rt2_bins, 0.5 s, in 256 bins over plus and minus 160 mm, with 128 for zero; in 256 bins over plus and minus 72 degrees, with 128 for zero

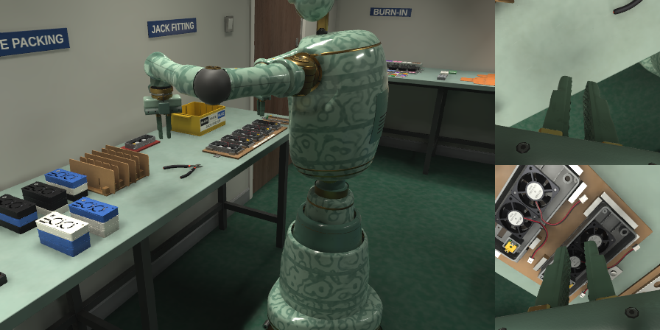R 455 -328 81, 1 0 -100, 79 -61 0, 16. L 442 410 193, 1 0 -100, -72 -70 -1, 13. Base. Camera -357 1397 607, 42 -82 -38, -89 -46 0

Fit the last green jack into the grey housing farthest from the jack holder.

0 150 35 119 128 127 175 211 128 128 128 128 128 128 224 128 128 128
